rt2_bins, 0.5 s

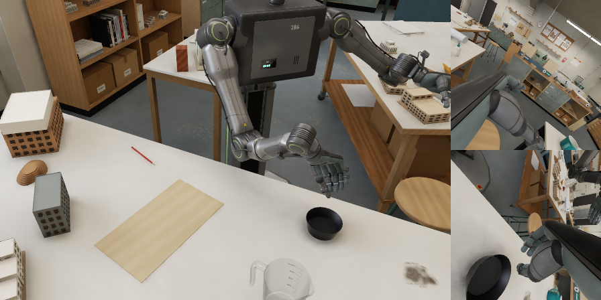R 643 -39 120, 54 18 -82, -56 81 -19, 27, tips 18 33 148, 25 78 149, 5 78 149, -15 78 145, -33 80 130. L 577 509 325, 93 -10 -35, -12 -99 -3, 114, tips 18 13 147, 25 -124 148, 5 -124 149, -15 -125 145, -33 -123 122. Camera 1328 -677 941, -74 28 -61, 34 94 2

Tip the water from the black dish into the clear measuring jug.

0 144 131 79 128 128 128 196 128 128 128 128 128 128 128 128 128 128 128 128 128 128 128 128 128 128 128 128 128 0 128 128 128 128 128 128 128 128 128 128 128 128 128 128 128
